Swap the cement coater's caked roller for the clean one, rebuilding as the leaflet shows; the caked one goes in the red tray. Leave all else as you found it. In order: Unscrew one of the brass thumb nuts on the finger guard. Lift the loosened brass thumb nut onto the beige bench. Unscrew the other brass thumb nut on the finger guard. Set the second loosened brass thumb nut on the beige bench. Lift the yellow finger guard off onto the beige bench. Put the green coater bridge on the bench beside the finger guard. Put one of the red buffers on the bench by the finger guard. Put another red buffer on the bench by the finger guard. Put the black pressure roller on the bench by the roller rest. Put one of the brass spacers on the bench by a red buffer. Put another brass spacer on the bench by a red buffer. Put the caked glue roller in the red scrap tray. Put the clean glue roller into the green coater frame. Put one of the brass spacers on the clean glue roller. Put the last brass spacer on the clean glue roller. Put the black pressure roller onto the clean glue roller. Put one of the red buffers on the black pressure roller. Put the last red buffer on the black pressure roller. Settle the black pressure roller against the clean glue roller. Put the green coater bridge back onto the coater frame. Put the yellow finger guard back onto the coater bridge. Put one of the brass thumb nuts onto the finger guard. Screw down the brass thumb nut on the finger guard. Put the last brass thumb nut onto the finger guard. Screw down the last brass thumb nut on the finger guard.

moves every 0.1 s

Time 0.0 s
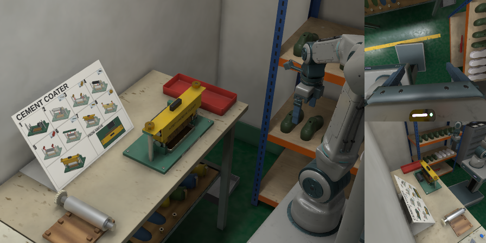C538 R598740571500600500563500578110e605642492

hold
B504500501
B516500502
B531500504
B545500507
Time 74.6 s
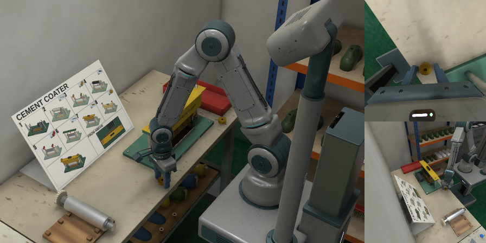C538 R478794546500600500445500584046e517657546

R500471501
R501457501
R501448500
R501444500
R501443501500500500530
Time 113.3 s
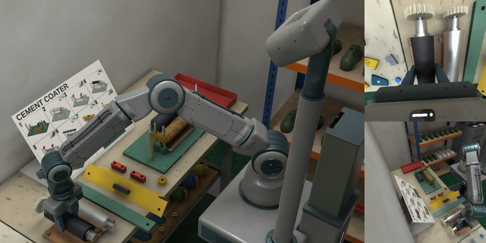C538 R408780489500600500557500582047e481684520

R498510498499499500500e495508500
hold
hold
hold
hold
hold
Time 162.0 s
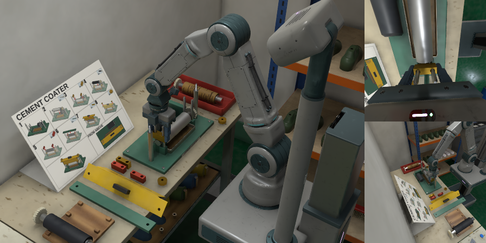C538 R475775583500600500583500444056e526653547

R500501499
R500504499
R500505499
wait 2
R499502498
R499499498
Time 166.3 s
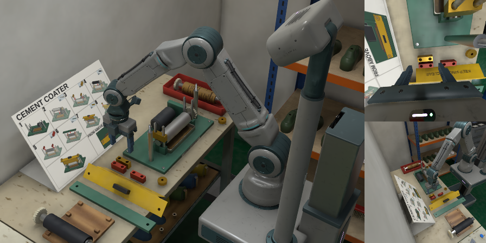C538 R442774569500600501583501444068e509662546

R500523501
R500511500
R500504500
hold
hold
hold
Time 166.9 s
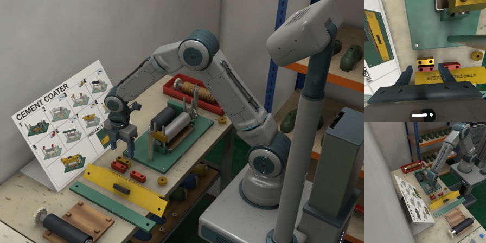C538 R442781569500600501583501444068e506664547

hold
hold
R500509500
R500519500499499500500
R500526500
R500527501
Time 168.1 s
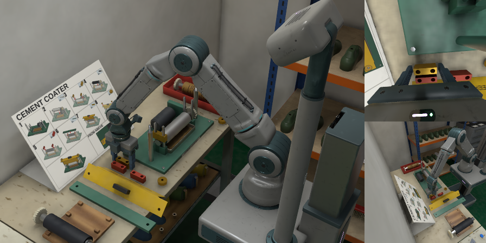C538 R442794570500600500583500445068e499671550

hold
R500500500
hold
hold
R500500500500500500494
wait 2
R500488500
R500474500
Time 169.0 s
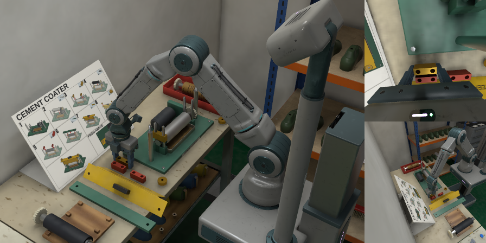C538 R442794570500600500583500445056e500670549

R501460500e520481495
R501452500e523479494
R501446501e525479491
R502446503e524481490
R509451509e525483493
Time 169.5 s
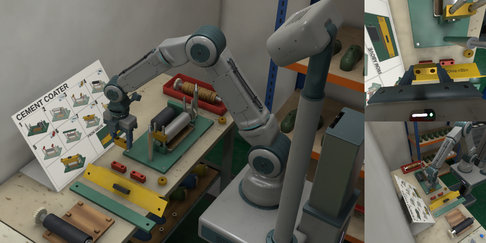C538 R443768570499600500583501445056e512660545

R518459517e526484497
R529468527
R536477533
R539485537
R540490538
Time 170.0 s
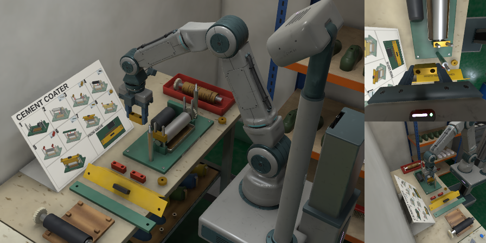C538 R458753584499600500583501445056e526652545

R541495539
R542498539
R542499539
R541499538
R542500538500501499500
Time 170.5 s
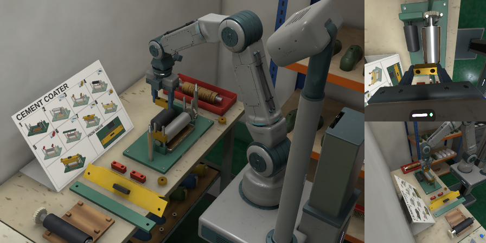C538 R481751604499600500583500445056e535650548

R541500538
R540501537
R536502534
R527506525
R516508515
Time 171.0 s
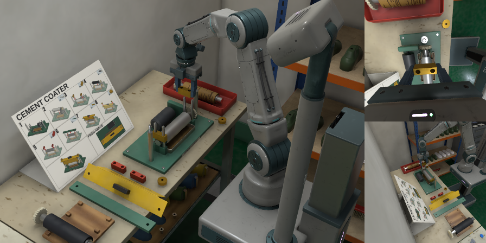C538 R499752620500600500583500444056e539651554

R507506507
hold
R500500500
hold
hold
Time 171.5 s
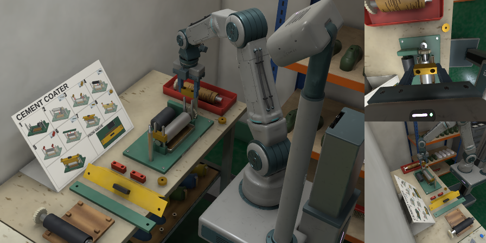C538 R502755623500600500583500444056e539652556

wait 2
R500505500
R500511499
R500514499e501503507
R500513500e501503507
R501519500
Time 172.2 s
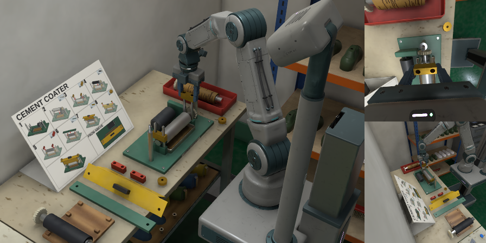C538 R502760622500600500583500444056e539653558

R500526500
R500530500
R500529500
R500523499
R500515500
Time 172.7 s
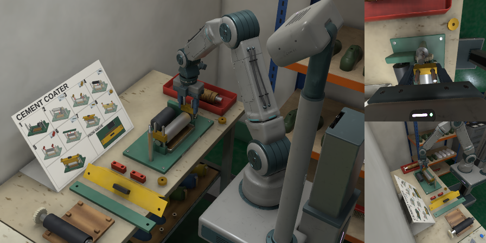C538 R502774622501600500583499444056e535658565

R500507500
hold
hold
R501502500500500500512
R501501500
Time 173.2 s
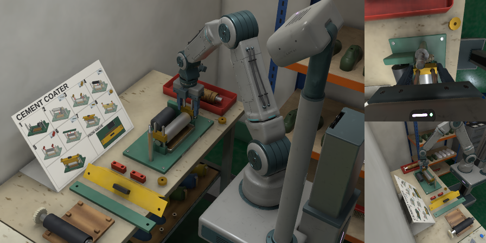C538 R502776622500600500583500444068e535658565

hold
R500497500
R500487500
R500476500
R500469499
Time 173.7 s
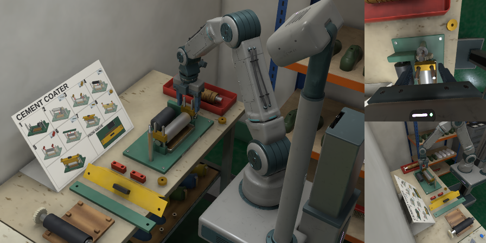C538 R502769622500600500583500444068e536656563

R500466500
R500462500
R500459499
R496459494500498500500
R492463487500495500500
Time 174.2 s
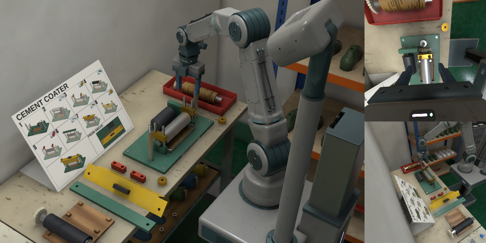C538 R502751621500600500583500445068e541651554

R484471474500492500500
R478480463500488500493
R474491455500486500500
R472499453500485500500
R471505452499485500500
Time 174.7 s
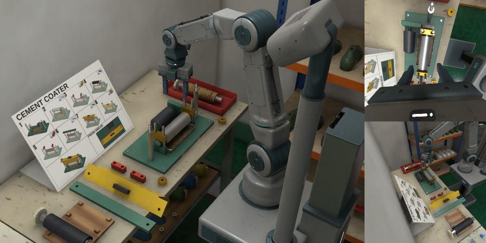C538 R490742603500600501593501464061e543646542

R472508453499485500500
R472510453500485500500
R472511453500485500500
R472511452500485500500
R472512453500485500500
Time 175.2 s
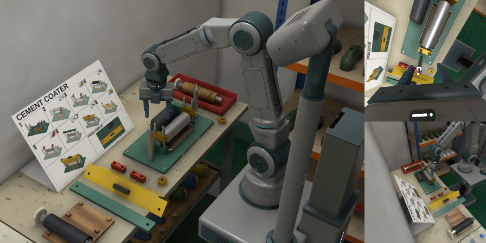C538 R473748575500600501600500493061e540646537

R472512453500485500500
R471512453499485500500
R472511453499485500500
R472511453500485501500e482505501
R472511453500485501500
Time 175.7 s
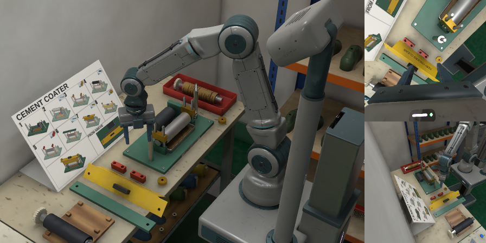C538 R457754551500600501598500521061e531648535

R472511454500485500500
R472511453500485500500
R472511452499485501500
R472511453499485501500
R472511454500485500500
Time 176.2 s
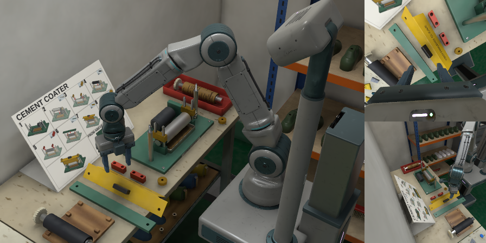C538 R443759529500600500590500544061e518653534

R471512453500485500500
R472511453500485501500
R472511453499485501500
R472511453499485501500e469523489
R472512453500486500500e468525486
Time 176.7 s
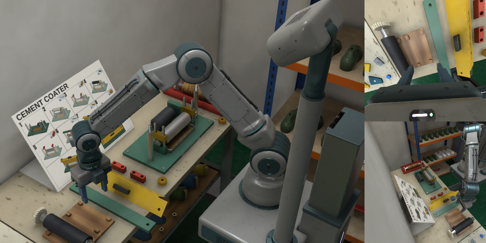C538 R426766502500600500572500569061e501664528

R472512454500486500500e469527483
R474514457500486501500
R478517463500488501500
R485517475500492501500
R492516486499496500500
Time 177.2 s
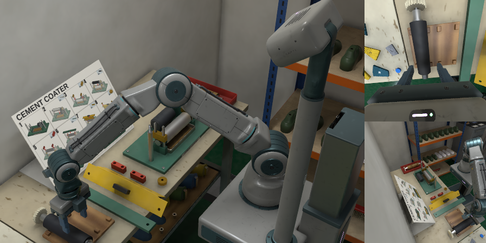C538 R414775483500600500557500582061e487677519

R497510495499498500500
hold
R500500500500500501500
hold
hold
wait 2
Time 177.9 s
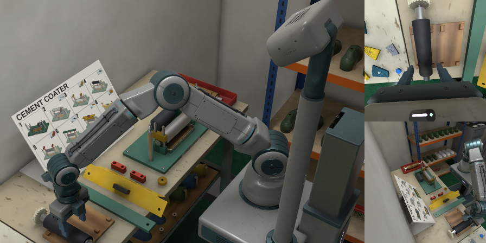C538 R414776483499600500556501583061e485679519

R490506506
R481513511
R479522513
R484525510
R491524506
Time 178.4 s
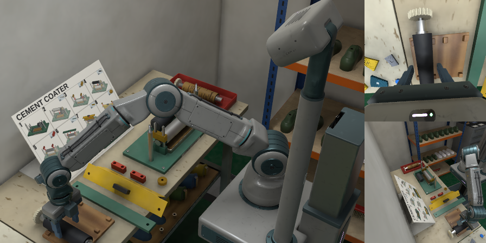C538 R407783487500600500556500583061e479687520

R497520502
R500512500
hold
hold
R500499500500500500474
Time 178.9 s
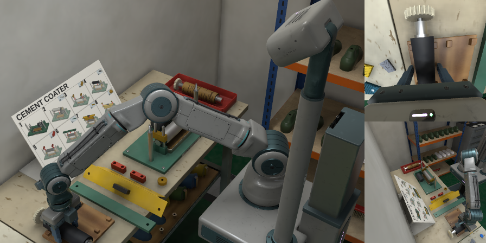C538 R406790488499600500556500583061e478690519

hold
R500500500
hold
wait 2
R500487501
R502474502500501500500
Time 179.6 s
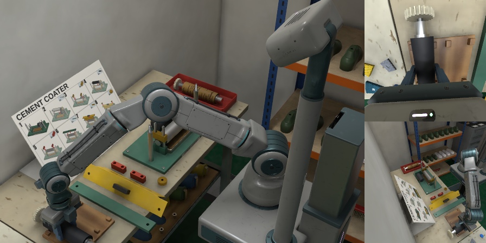C538 R406787488500600500556500583047e478689519

R507463510500504501500
R514460520500508500500e520471515
R521464532500512500500
R526471539500514500500
R530476542500516500500
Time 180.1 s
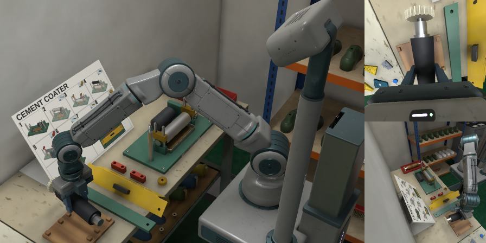C538 R416771502499600500571501571047e489674527

R530479543500516499500
R531481544500517499500
R530481545500517500500
R531481544501517500500
R530481544501517499500
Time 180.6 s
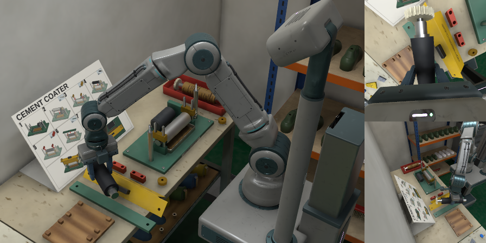C538 R432761525499600500589501546047e507660534

R530481544500517499500
R530481544500516500500e532483510
R531481544500516500500e531485507
R530481544500517500500
R530481544500517500500
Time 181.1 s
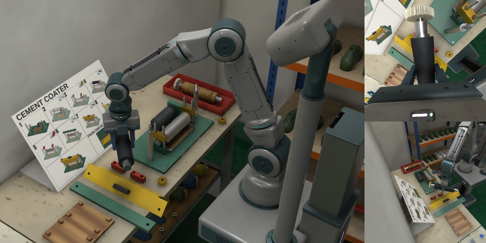C538 R447753545499600500598501519047e524651537

R530482544501517499500
R530482544500517499500
R530482544500516500500
R531483545500516500500
R531484545501517499500
